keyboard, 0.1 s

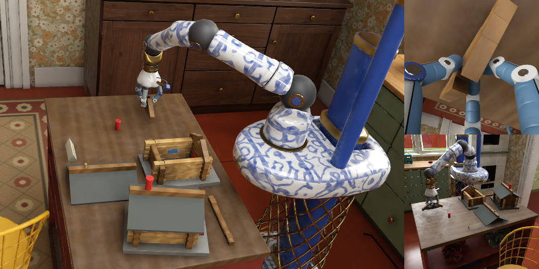R -48 1023 1627, 0 100 0, -94 0 -34, 17, tips 0 -21 146, 11 9 144, -12 9 144. Base. Camera 1077, 10 57 82, 99 -17 0

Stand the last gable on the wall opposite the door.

> d3 r8 s21 x15
